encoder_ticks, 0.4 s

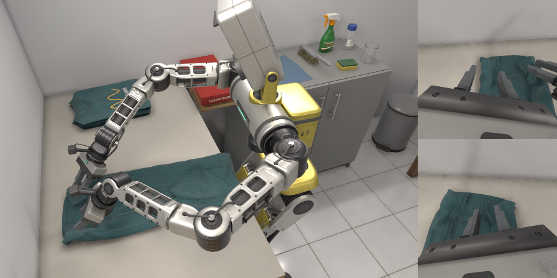R joints 94 13 -115 61 -100 32 38, 680 -33 857, 62 29 -73, 42 -91 0, 31. L joints 84 32 -86 80 -121 55 40, 655 132 904, 65 -17 -74, -26 -97 -1, 49. Torso joints 336. Base. Camera 423 779 1748, -18 -71 -68, -97 25 -1
3115,2195,734,2745,907,2412,2475,31,3003,2417,1067,2954,674,2677,2504,49,336,0,0,2048

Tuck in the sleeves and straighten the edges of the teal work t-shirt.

3045,2148,742,2649,913,2359,2414,31,3003,2417,1067,2955,674,2677,2503,49,336,0,0,2048
